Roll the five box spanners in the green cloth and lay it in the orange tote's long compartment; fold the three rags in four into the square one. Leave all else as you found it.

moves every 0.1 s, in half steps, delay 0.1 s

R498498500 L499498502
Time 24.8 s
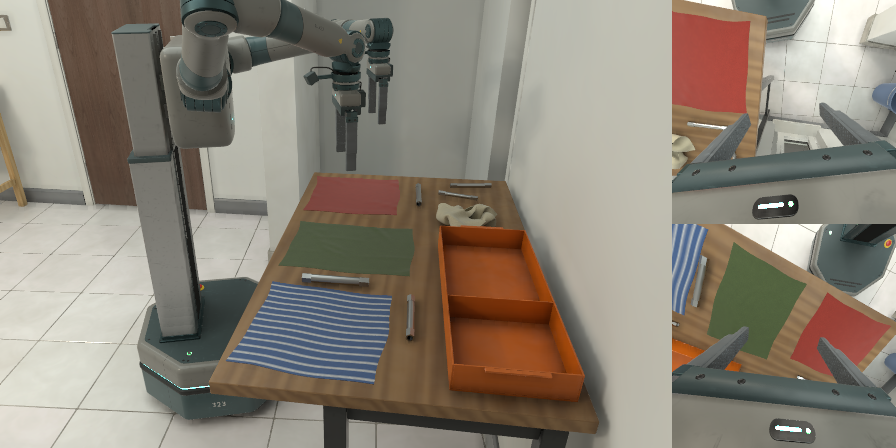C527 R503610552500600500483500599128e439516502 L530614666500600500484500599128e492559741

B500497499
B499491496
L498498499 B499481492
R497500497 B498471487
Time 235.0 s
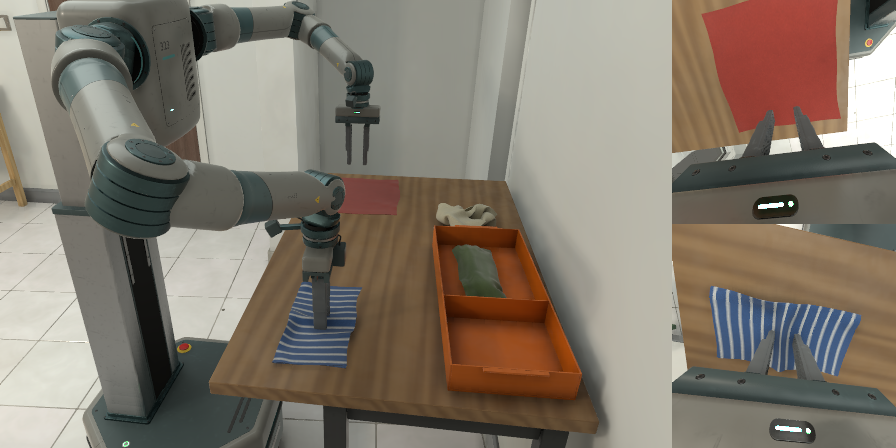C527 R490656452500600500510500599034e438560391 L513639625499600495401500514036e464542691

R498504499
hold
hold
R498506499500500500496
hold
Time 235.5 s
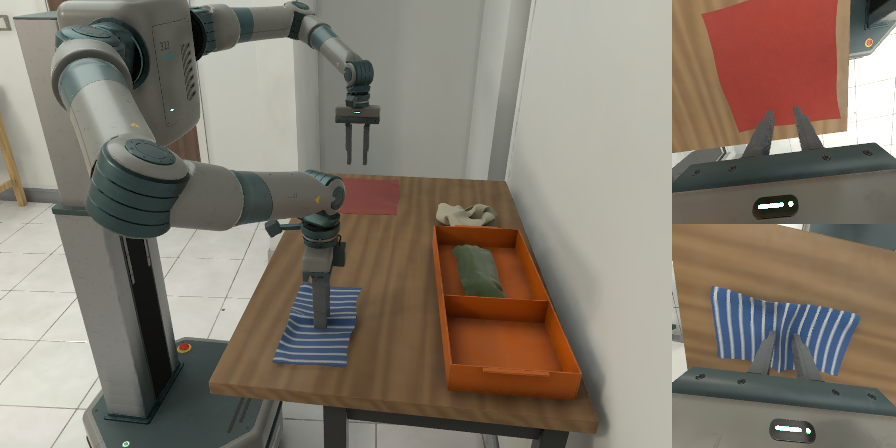C527 R491656452500600500510500599027e438560391 L513639625499600495401500514036e464542691

R496504499
hold
R496504499500500500495
R498506499
hold
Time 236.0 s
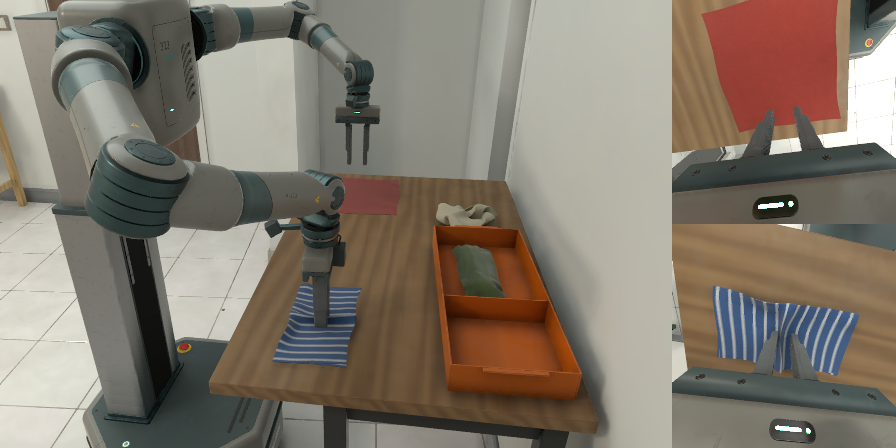C527 R491656452500600500510500599023e438560390 L513639625499600495401500514036e464542691

hold
R496504499500500500496
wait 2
R496506499
R498506499500500500496
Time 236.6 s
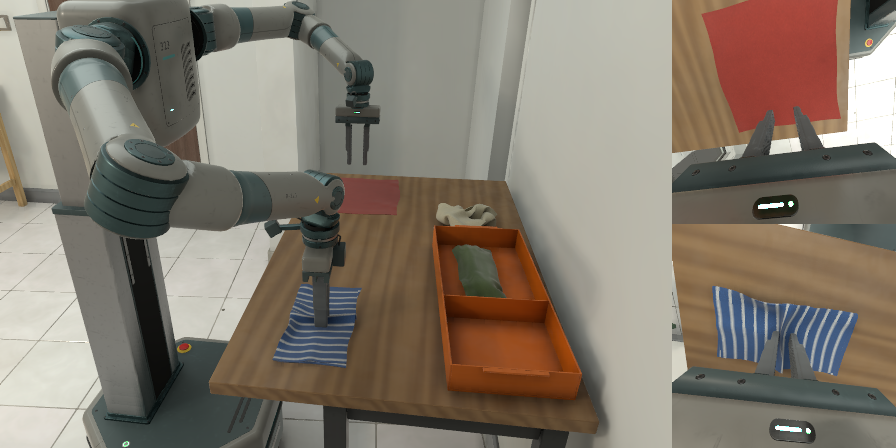C527 R491656452500600500510500599019e437560390 L513639625499600495401500514036e464542691

hold
hold
hold
R496504499500500500492
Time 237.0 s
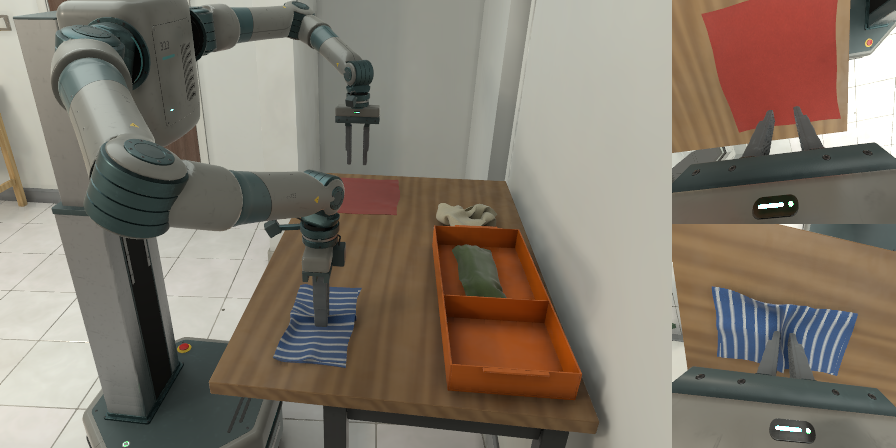C527 R491656452500600500510500599016e437560390 L513639625499600495401500514036e464542691

R496504499500500500492
hold
R496506501
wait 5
R496504501
hold
hold
hold
R496506501
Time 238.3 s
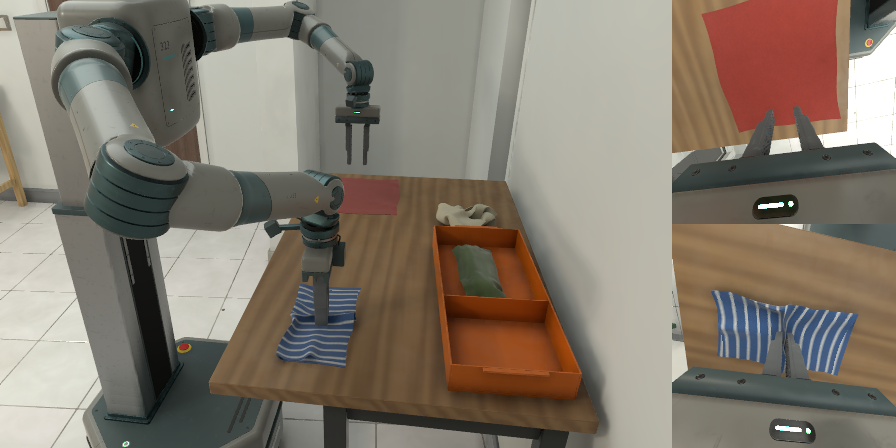C527 R491656451501600500510500599007e437560390 L513639625499600495401500514036e464542691

hold
hold
hold
R496504501
hold
hold
R496506501
hold
hold
hold
R496504501
hold
hold
R496506501
hold
hold
hold
hold
R496504501
hold
hold
R496506501
hold
hold
hold
hold
R496504501
hold
hold
R496506501
hold
hold
hold
hold
hold
R496504501
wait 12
R498496500
R496492501500500502500
R496486501
R498478499500500502495
R498470499
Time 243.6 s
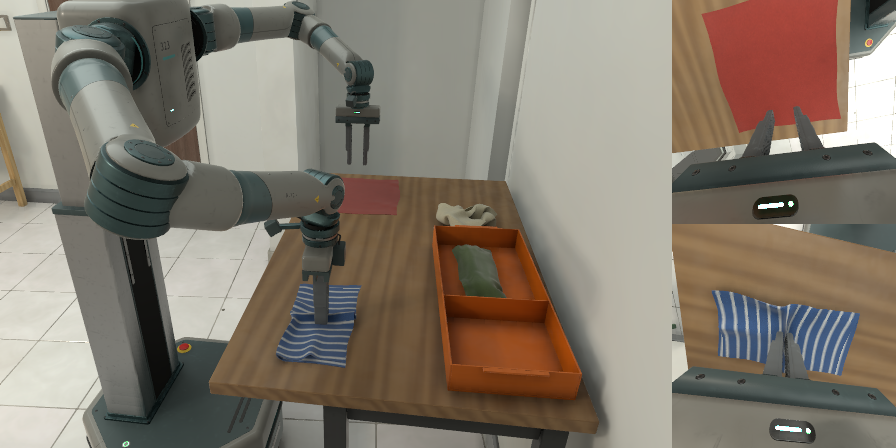C527 R490655452500600500510500600006e437560390 L513639625499600495401500514036e464542691

R498466499
R498466500
R498470500
R498478500
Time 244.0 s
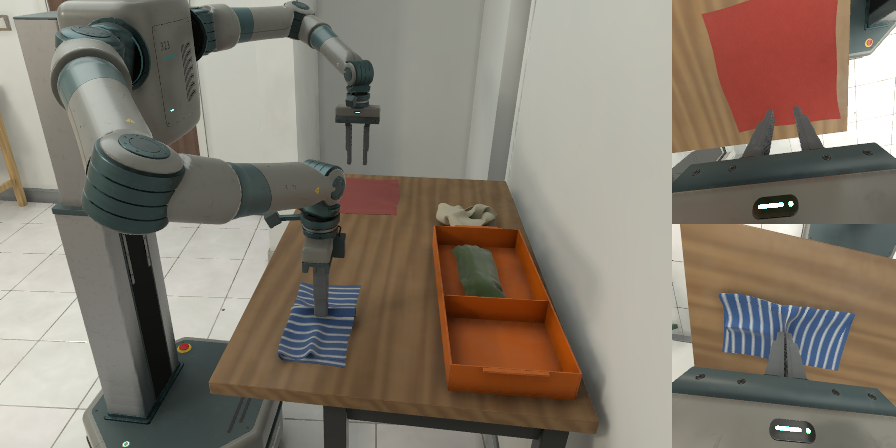C527 R490650451500600500510500599002e437557390 L513639625499600495401500514036e464542691

hold
hold
hold
hold
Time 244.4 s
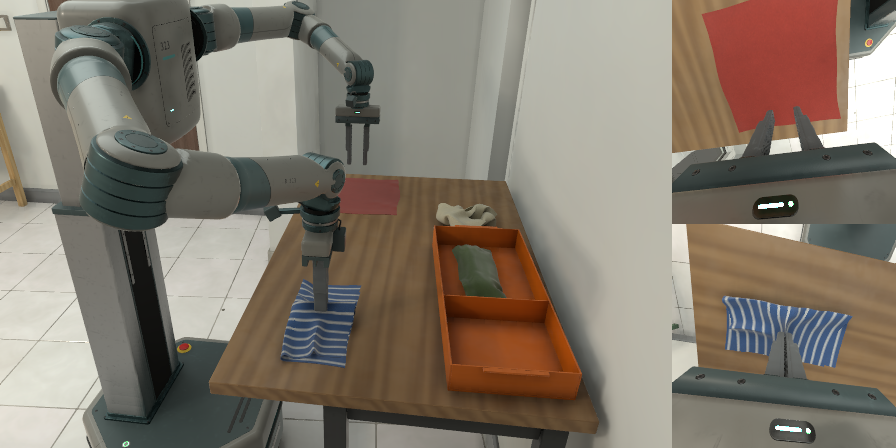C527 R490648451499600500510500600002e437557389 L513639625499600495401500514036e464542691

R500508500
R500516500500502498500
R500526500
R500530500
R498530500
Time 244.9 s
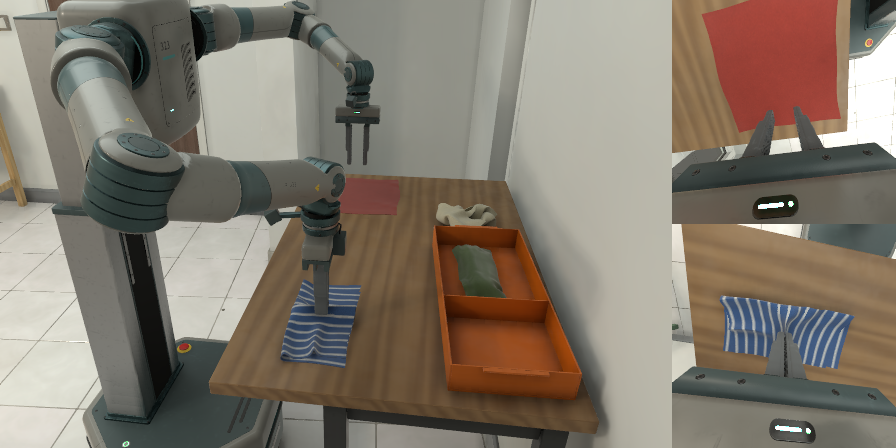C527 R491651451500600500511500599002e437558390 L513639625499600495401500514036e464542691

R498526500
R498518500
R498512499
R498506499
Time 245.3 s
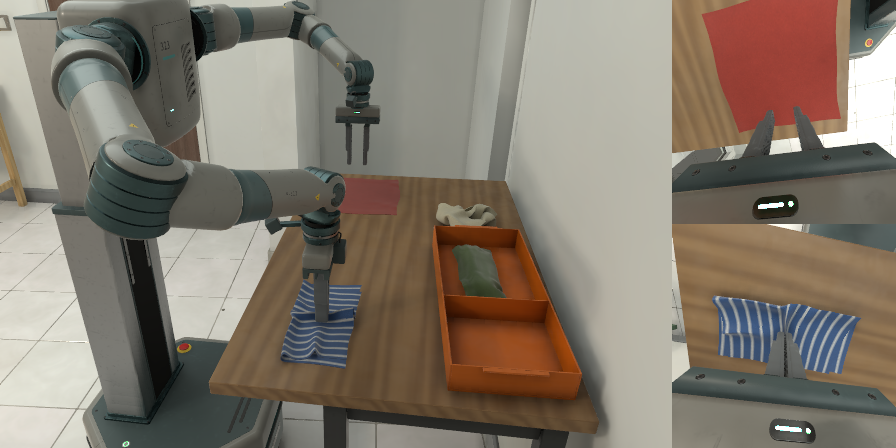C527 R491655452500600500511500599002e437560390 L513639625499600495401500514036e464542691

hold
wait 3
R498500500
R498502500
R498504500
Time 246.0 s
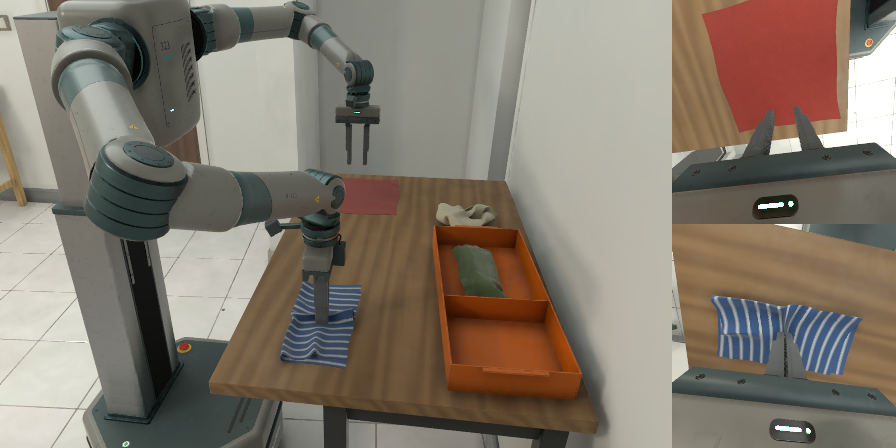C527 R491655451500600500511500599002e437561390 L513639625499600495401500514036e464542691

R498504500500500500512
hold
hold
R498498499
R498498499500500500510
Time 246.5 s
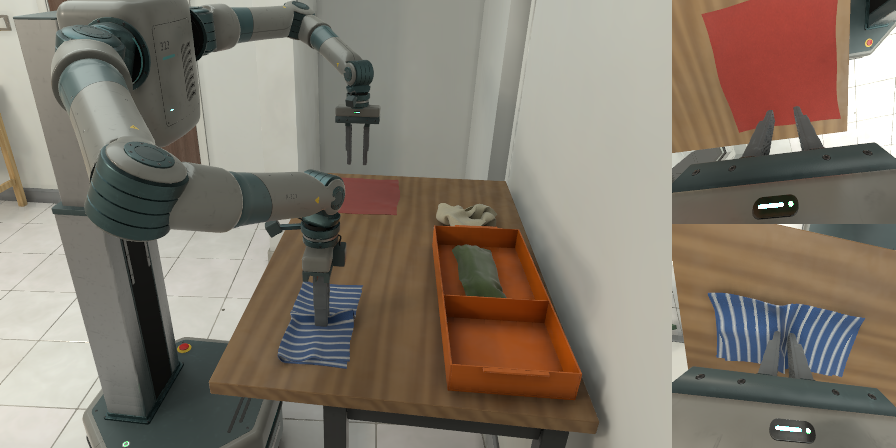C527 R491656451500600500511500599014e437561391 L513639625499600495401500514036e464542691

R498500500
R498502500
hold
R498502500500500500510
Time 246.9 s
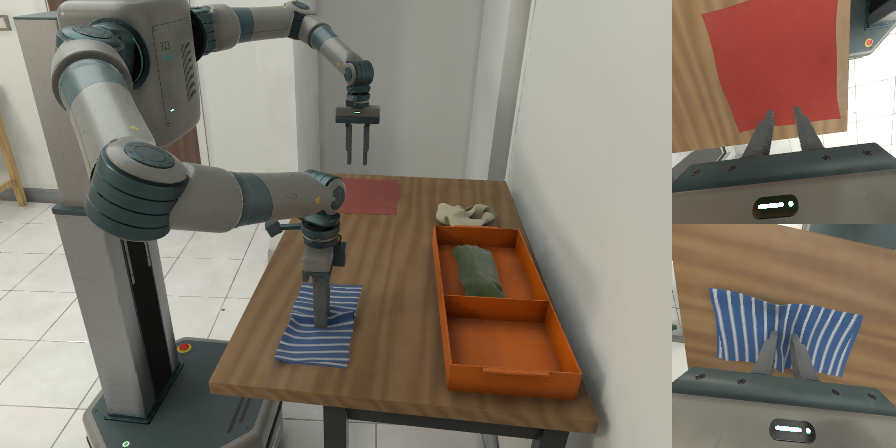C527 R491655451500600500511500599024e437561391 L513639625499600495401500514036e464542691

hold
hold
hold
R498502499500500500512
hold
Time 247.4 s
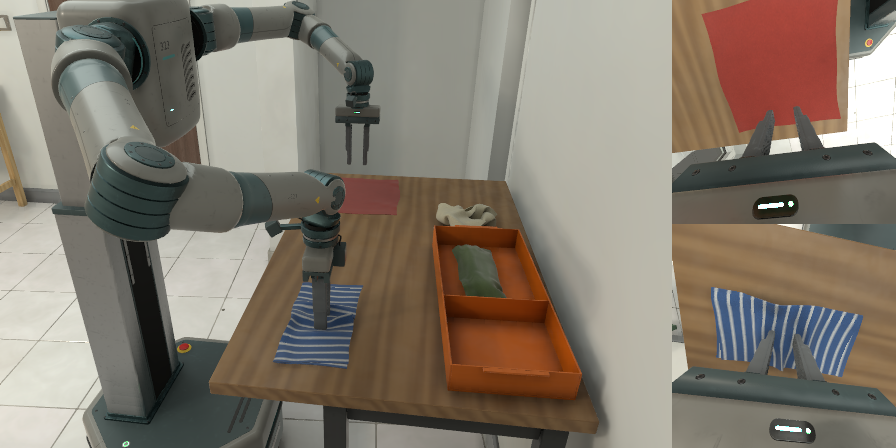C527 R491656451500600500511500599045e437561391 L513639625499600495401500514036e464542691

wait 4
R498494500
R496490501500498500521
R492484502
R487480505 L498498500
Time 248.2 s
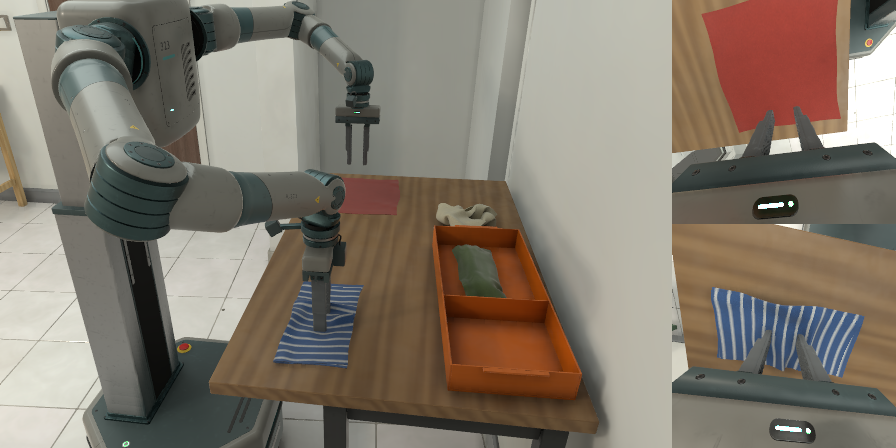C527 R490655451500600500510500599060e437560390 L513639625499600495401500514036e464542691

R479482507
R474488510
R476500510
R479508507
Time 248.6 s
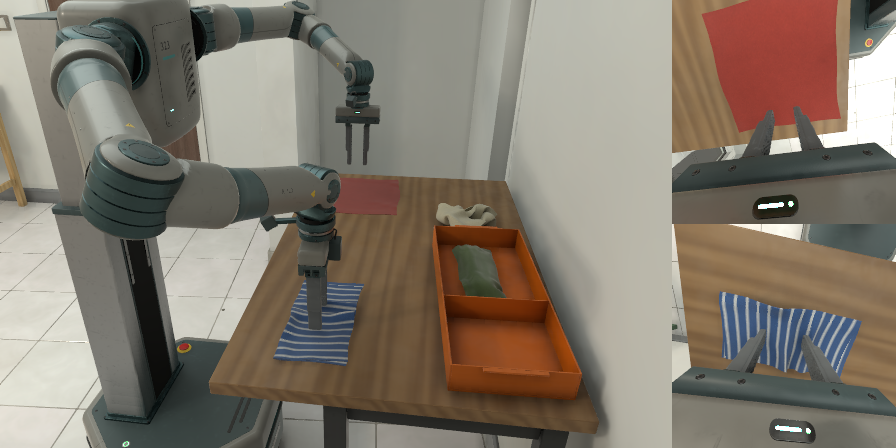C527 R488653453500600500510500600066e436560390 L513639625499600495401500514036e464542691

R487514505
R492514502
R496510501
hold
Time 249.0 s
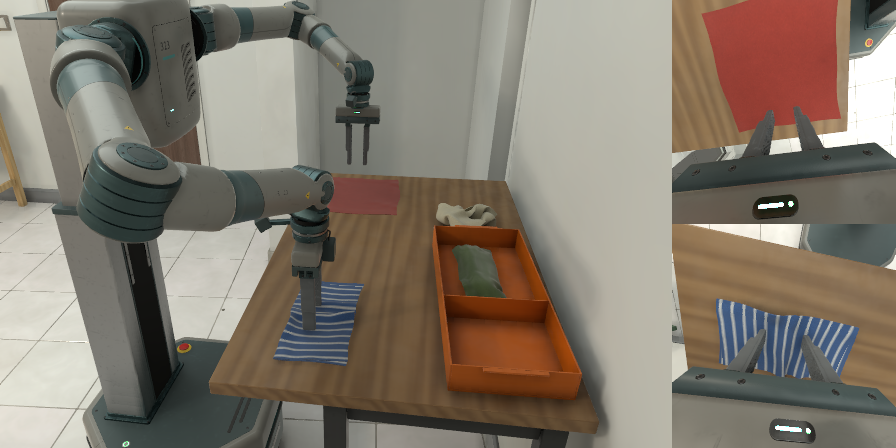C527 R486655453500600500510500599066e435561390 L513639625499600495401500514036e464542691

hold
R498500500
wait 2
R498500500
R498502500
R498506500
R498508500
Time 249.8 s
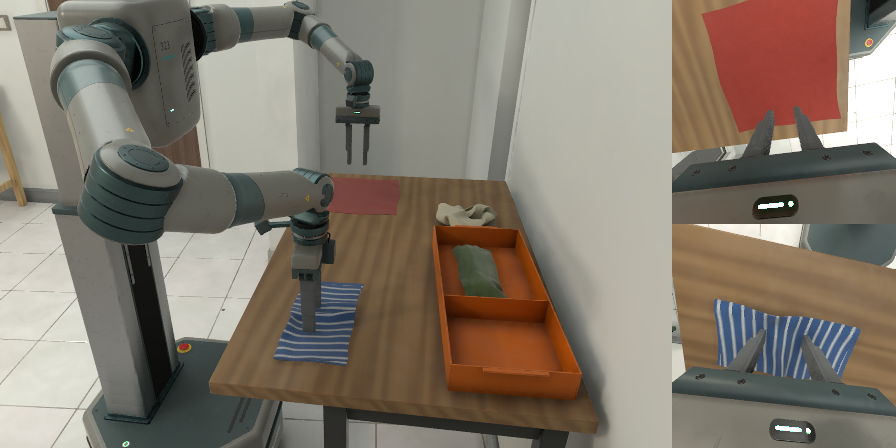C527 R486656453500600500510500599066e436561390 L513639625499600495401500514036e464542691

R498510500500500500494
R498508499
R498506499
hold
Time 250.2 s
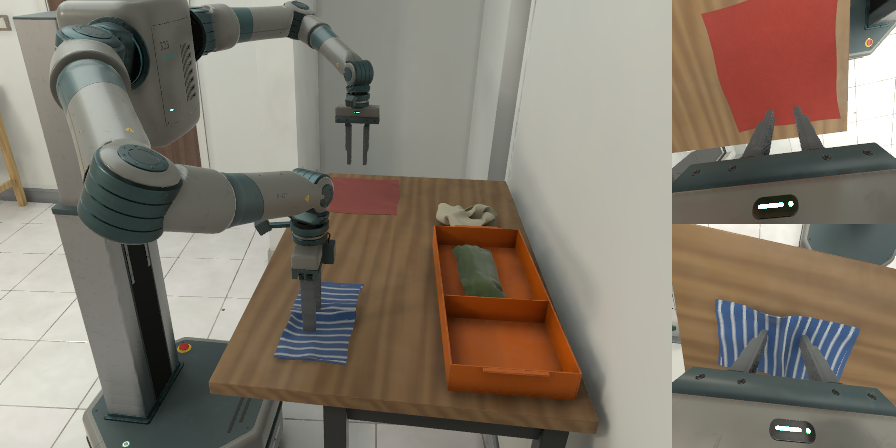C527 R486656454500600500510500599061e436562390 L513639625499600495401500514036e464542691

R498506499500500500495
hold
hold
hold
R498506499500500500494
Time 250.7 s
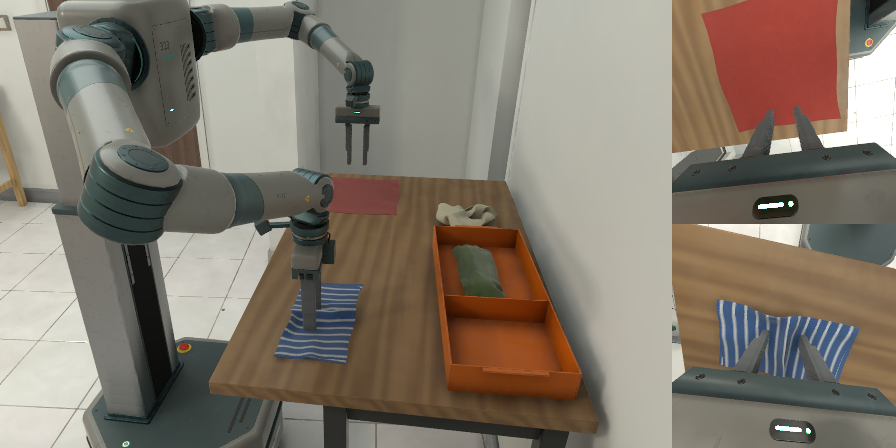C527 R486656454500600500510500599056e436562390 L513639625499600495401500514036e464542691

hold
hold
R498504499
R498504499500500500494
R498506499
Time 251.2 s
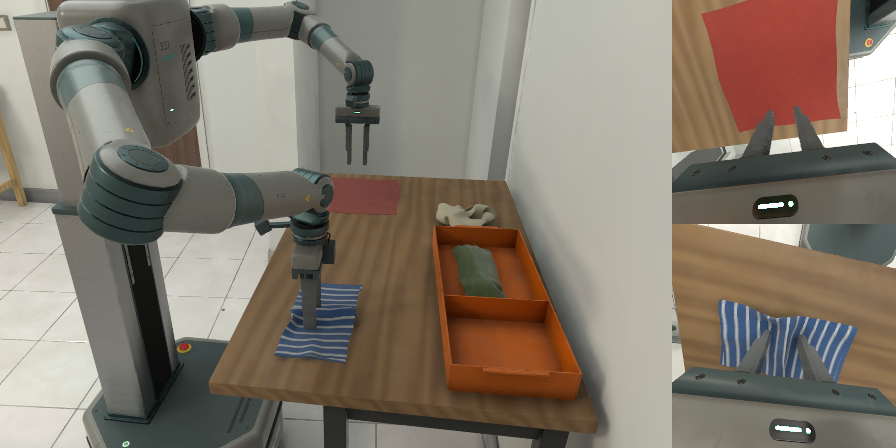C527 R486656454500600500510500599045e436562390 L513639625499600495401500514036e464542691

hold
hold
R496506499500500500495
hold
hold
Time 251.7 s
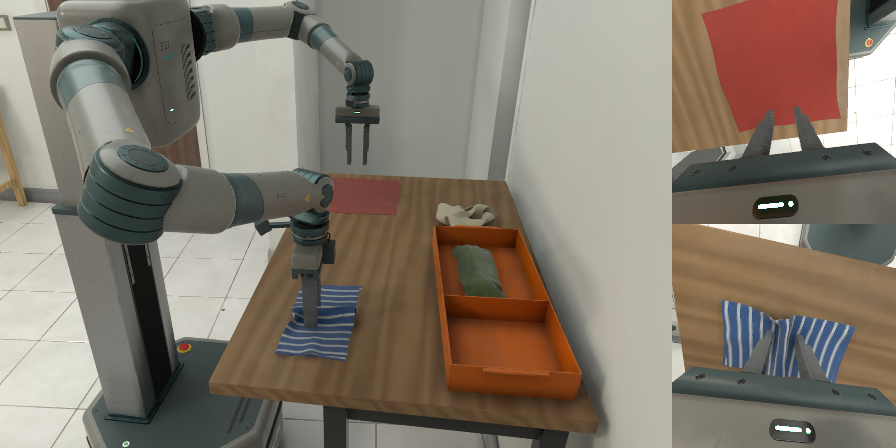C527 R486656454500600500510500599040e435562390 L513639625499600495401500514036e464542691

hold
R496506499500500500494
hold
hold
hold
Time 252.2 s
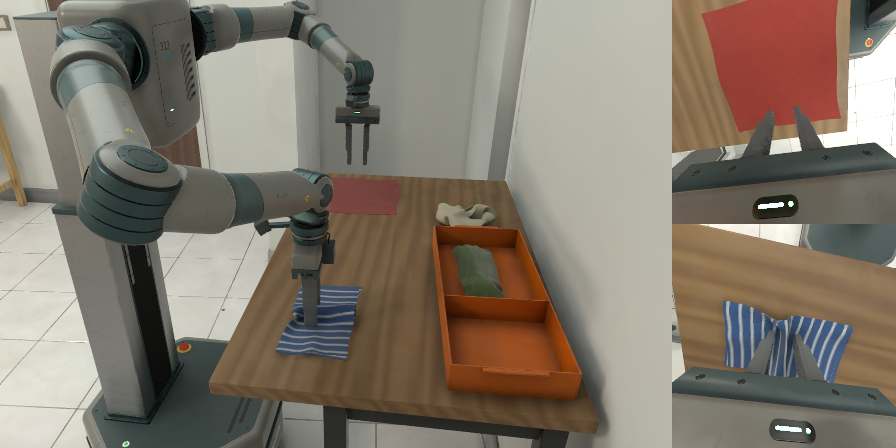C527 R486656454501600500510500599034e435562390 L513639625499600495401500514036e464542691

R498506499500500502495
hold
hold
hold
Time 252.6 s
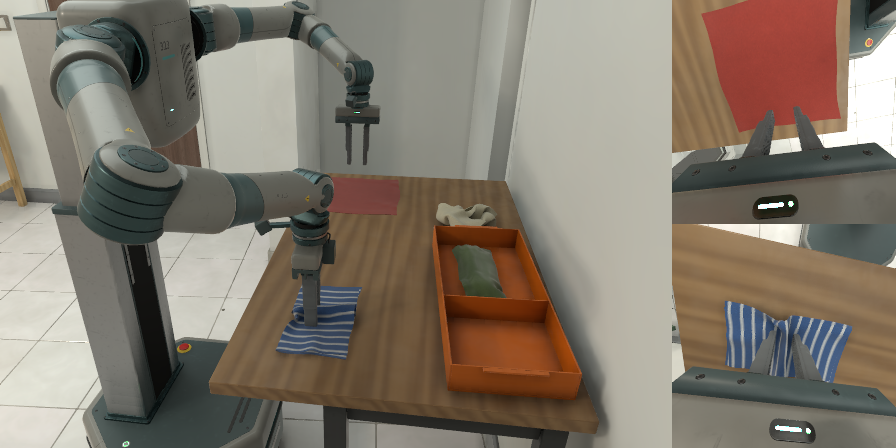C527 R486656454500600500510500599030e436562390 L513639625499600495401500514036e464542691

R496506499500500500494
hold
hold
hold
R496504499500500500494
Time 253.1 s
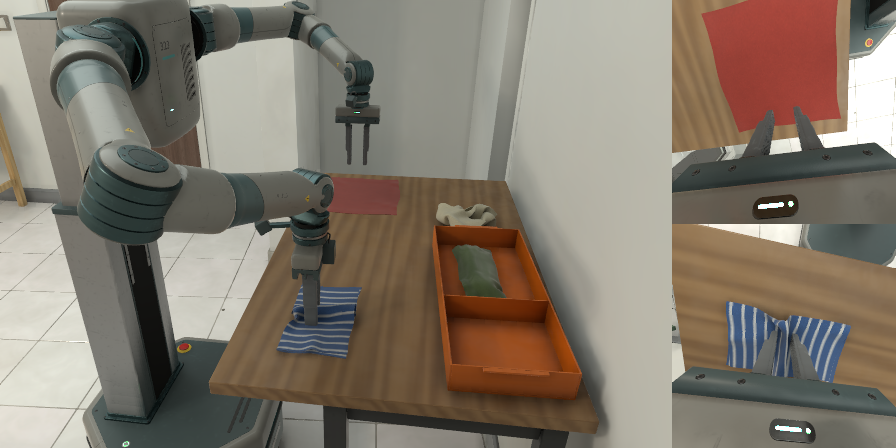C527 R486656454500600500510500599025e435562390 L513639625499600495401500514036e464542691

R496506499
hold
hold
R496506499500500500494
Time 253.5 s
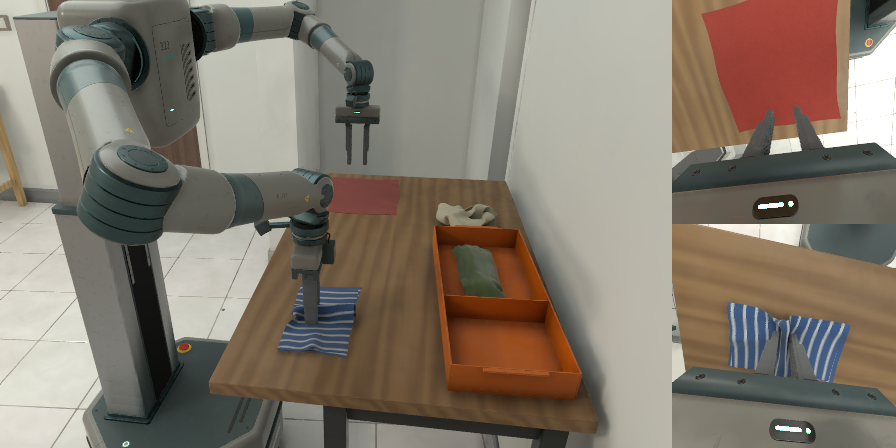C527 R486656453501600500510500599019e435562390 L513639625499600495401500514036e464542691

hold
hold
hold
R498506499500500502493
R498506499500500502493
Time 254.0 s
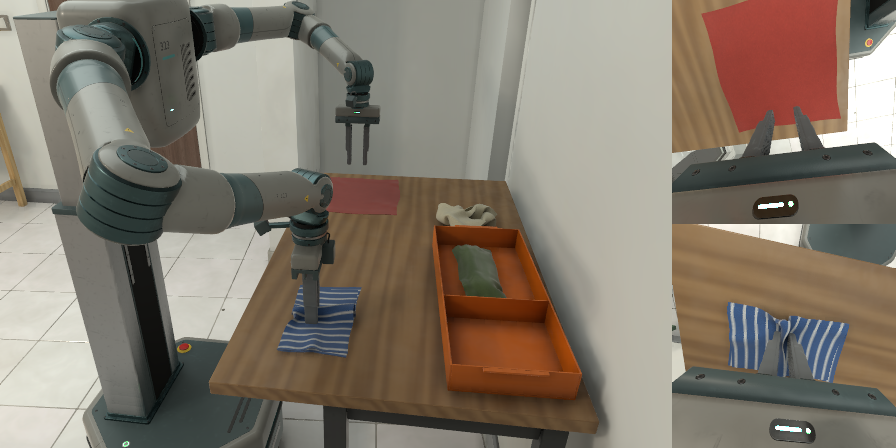C527 R486656453501600500510500599007e435562390 L513639625499600495401500514036e464542691

R498506500
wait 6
R498504500
hold
R498506500
hold
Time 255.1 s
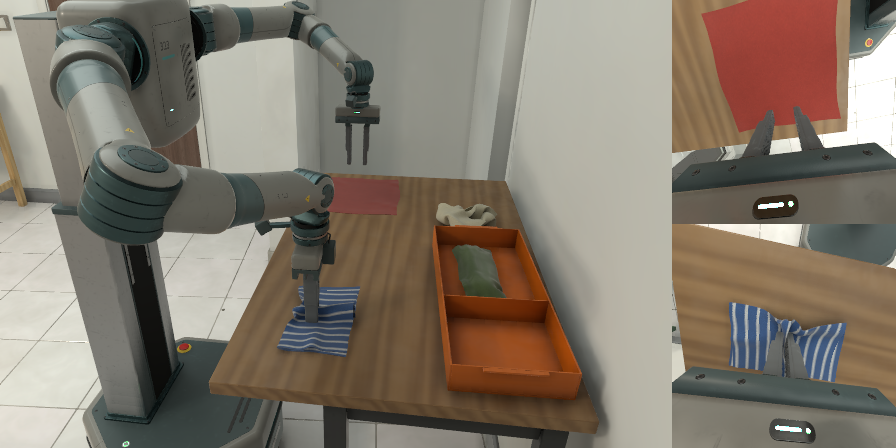C527 R486656453500600500510500599006e436562390 L513639625499600495401500514036e464542691

hold
hold
hold
hold
hold
R498504500
hold
R498506500
hold
hold
hold
hold
hold
hold
R498504500
hold
R498506500
hold
hold
hold
hold
hold
hold
R498504500
hold
R498506500
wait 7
R498504500
hold
R498506500
hold
hold
hold
R498500500
hold
R498494500
R498488500500500498495
R496478501
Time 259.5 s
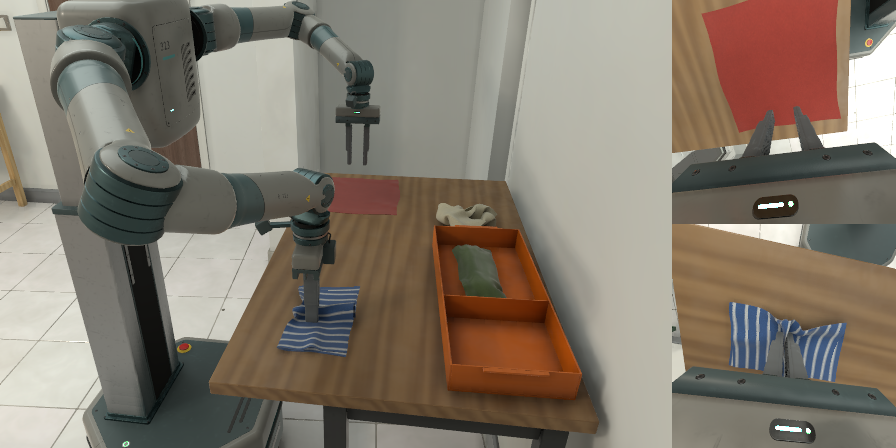C527 R486655453500600500510500599003e435562390 L513639625499600495401500514036e464542691

R496470501
R498462499500500500500
R498456499
R500452498
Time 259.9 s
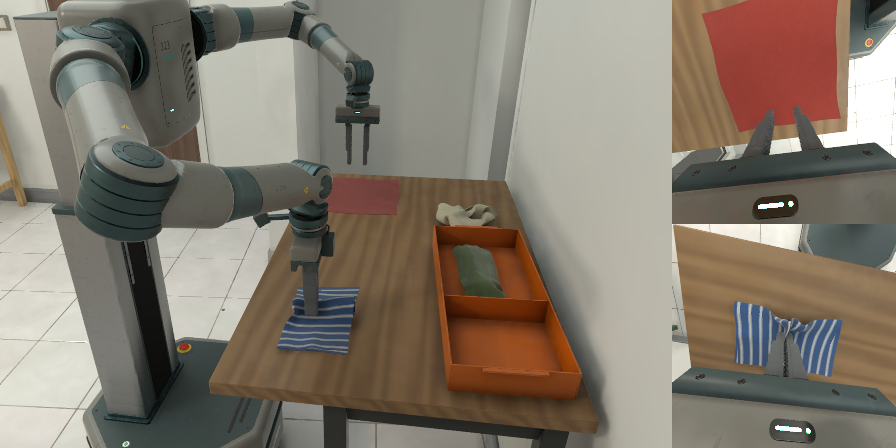C527 R486650453501600500510500599003e435559389 L513639625499600495401500514036e464542691

R498450500
R498454500
R498460500
hold
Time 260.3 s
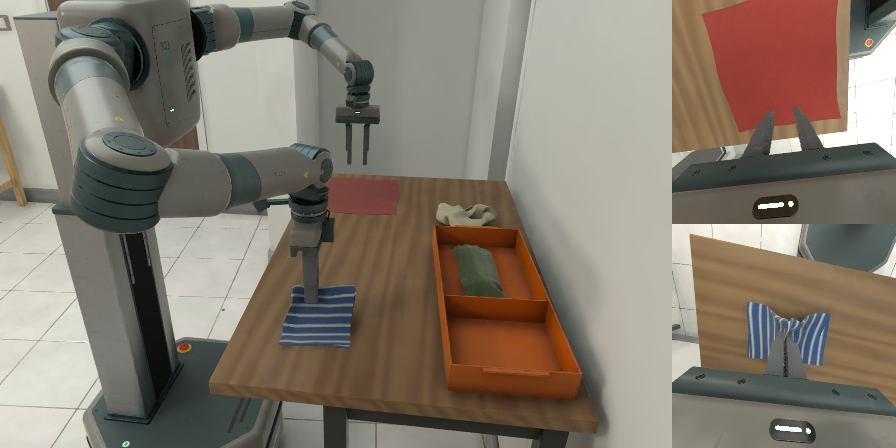C527 R486643454500600500510500599003e434556388 L513639625499600495401500514036e464542691

R498486499
hold
hold
hold
R500486500500498500500
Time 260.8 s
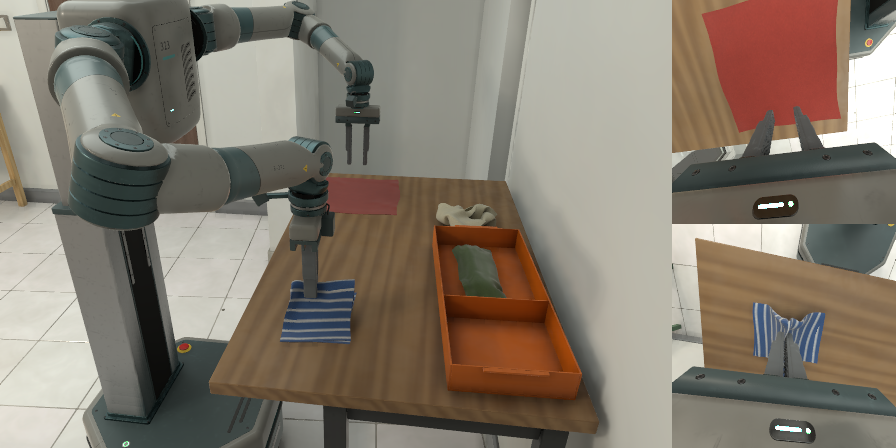C527 R486641453500600500510500599003e434556388 L513639625499600495401500514036e464542691

R502474500
R502454500500496500500
R504440499500494500500
R505426497500490500500e501462494
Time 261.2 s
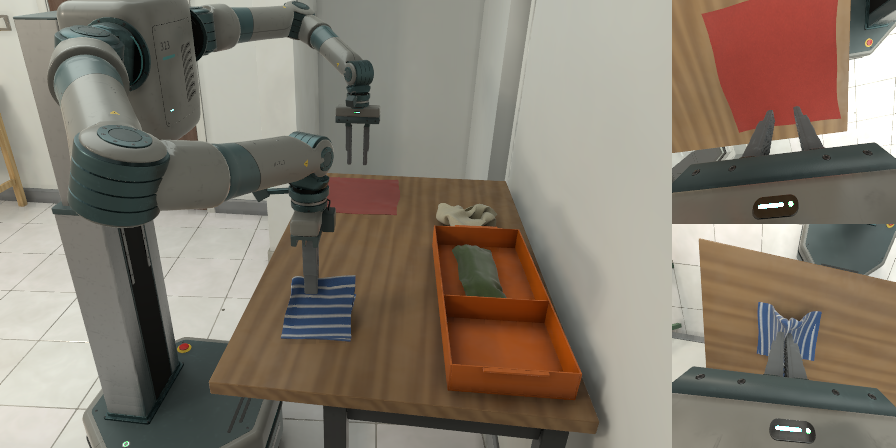C527 R486637453500600500509500600003e434553387 L513639625499600495401500514036e464542691

R509420496500486500500
R512422491500480498500
R520432489500476498500
R525446486499472496500
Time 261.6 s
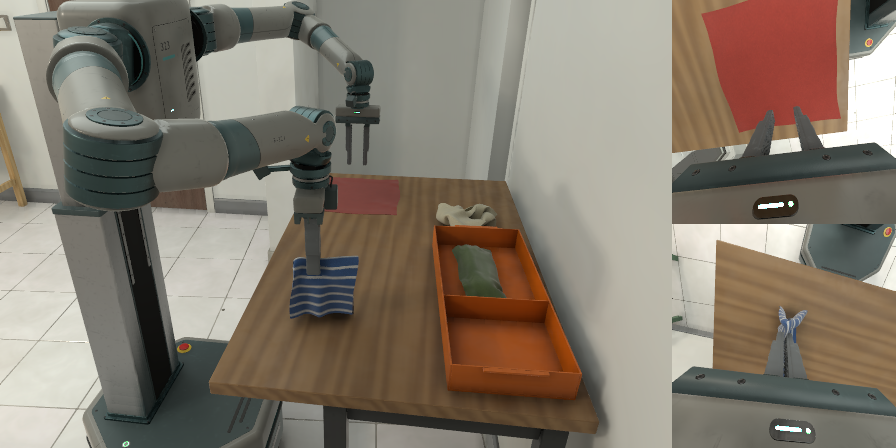C527 R488625452501600500501500600003e434547387 L513639625499600495401500514036e464542691

R529458485499470496500
R531468484499466494500
R533472482499466494500
R535476481498466492500
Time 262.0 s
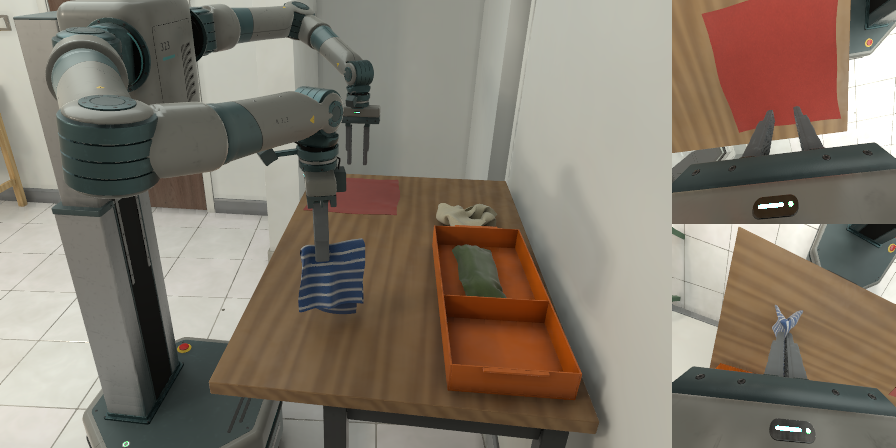C527 R493619450503600500484501599003e434545387 L513639625499600495401500514036e464542691

R533476482496466493500
R535476481496466493500
R533474482496466493500
R533474482496466493500
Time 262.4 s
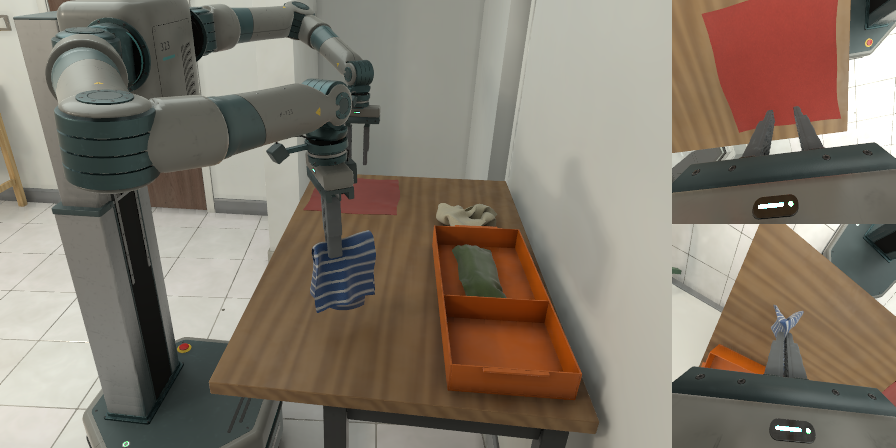C527 R498615447507600499467503594003e434544387 L513639625499600495401500514036e464542691

R533476482496466493500
R533476482496466493500e507482502
R535476483497466495500e507484502
R535478481495466495500
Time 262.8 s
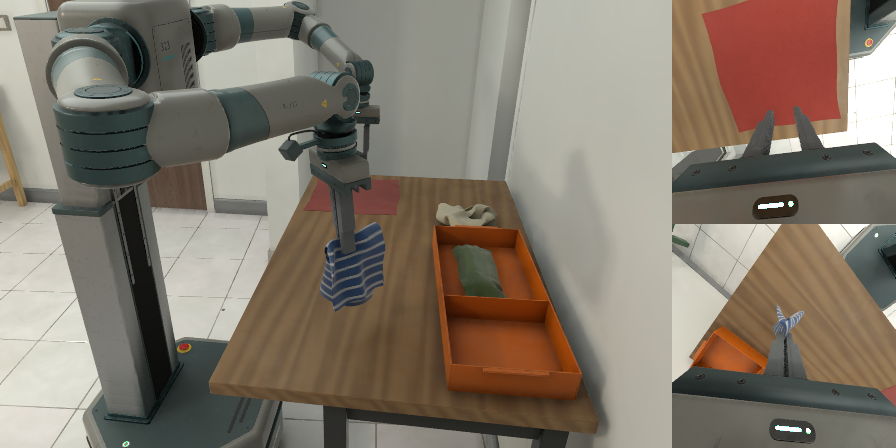C527 R503612444510599499450506586003e434541387 L513639625499600495401500514036e464542691

R537480483494466493500
R537482481494466493500
R539484481494466491500
R540486478494466491500
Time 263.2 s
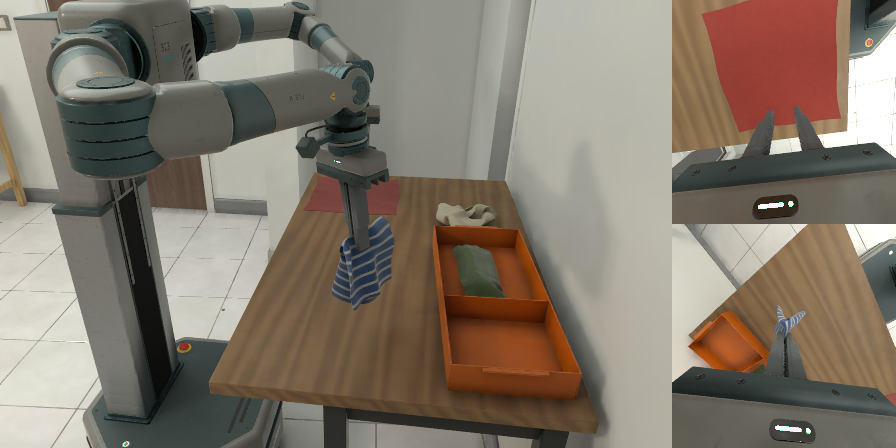C527 R509609442513599498435510575003e436540387 L513639625499600495401500514036e464542691

R540490478494468491500
R542492478494468493500
R542494480492468494500
R544496479492468492500
